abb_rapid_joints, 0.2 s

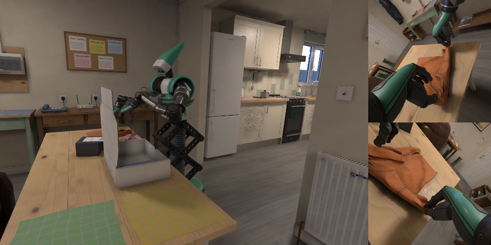R joints 40 57 -44 123 45 -66 30, 472 -155 835, -1 0 -100, 91 42 -1, 0, tips 16 41 125, 22 53 126, 7 52 126, -13 47 122, -28 49 109. L joints 55 50 -58 135 44 -76 38, 410 56 889, 3 0 -100, -82 58 -2, 38, tips 15 -20 124, 21 -73 125, 4 -73 125, -13 -74 122, -28 -76 109. Torso joints 220. Base. Camera 720 1510 1205, -46 -86 -21, -88 46 3
T_ROB_R: MoveAbsJ [40.0,56.7,-44.2,123.5,44.8,-66.2,29.5], vmax, fine, tool0;
T_ROB_R: g_MoveTo 0.0;
T_ROB_R: Set_thumb [15.6,41.1,125.4];
T_ROB_R: Set_index [22.5,52.8,126.4];
T_ROB_R: Set_middle [7.0,51.9,125.7];
T_ROB_R: Set_ring [-12.7,46.6,122.1];
T_ROB_R: Set_little [-27.5,49.2,109.4];
T_ROB_L: MoveAbsJ [54.7,49.7,-57.5,134.9,43.6,-75.8,38.3], vmax, fine, tool0;
T_ROB_L: g_MoveTo 37.9;
T_ROB_L: Set_thumb [15.1,-20.3,124.3];
T_ROB_L: Set_index [21.0,-72.9,125.1];
T_ROB_L: Set_middle [4.2,-73.5,125.1];
T_ROB_L: Set_ring [-12.6,-73.6,121.7];
T_ROB_L: Set_little [-27.7,-75.9,109.3];
Set_torso [219.7];
Set_base [0.0,0.0,0.0];

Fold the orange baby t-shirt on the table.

T_ROB_R: Set_thumb [20.1,81.0,102.9];
T_ROB_R: Set_index [18.3,28.9,115.1];
T_ROB_R: Set_middle [5.2,40.2,119.1];
T_ROB_R: Set_ring [-12.7,46.5,122.1];
T_ROB_R: Set_little [-27.6,49.1,109.4];
T_ROB_L: MoveAbsJ [56.6,50.4,-56.4,130.2,53.4,-70.8,25.7], vmax, fine, tool0;
T_ROB_L: g_MoveTo 38.1;
T_ROB_L: Set_thumb [15.0,-20.4,124.3];
T_ROB_L: Set_index [20.5,-73.2,125.3];
T_ROB_L: Set_middle [4.3,-73.6,125.1];
T_ROB_L: Set_ring [-12.5,-73.1,121.7];
T_ROB_L: Set_little [-27.7,-76.0,109.3];
Set_base [0.2,0.0,0.0];
